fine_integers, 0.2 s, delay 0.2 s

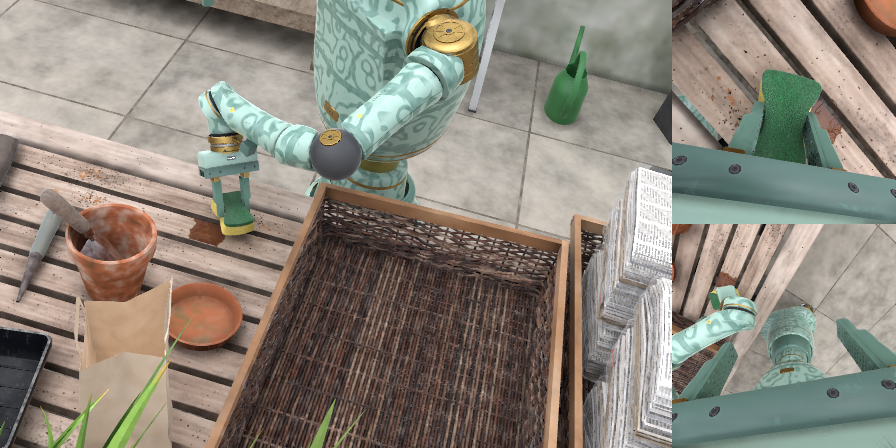R 471 -62 437, 0 0 -100, 0 -100 0, 110. L 469 155 55, 6 50 -86, 99 -13 0, 42. Camera 1096 1272 1217, -46 -58 -67, -85 51 15
47124,-6161,43721,31410,-2,-19,11000,46886,15519,5536,-20539,-18040,-5574,4218

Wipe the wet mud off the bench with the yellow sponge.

47126,-6170,43719,31413,-2,-14,11000,51509,13205,5369,-23383,-15133,-6253,4033
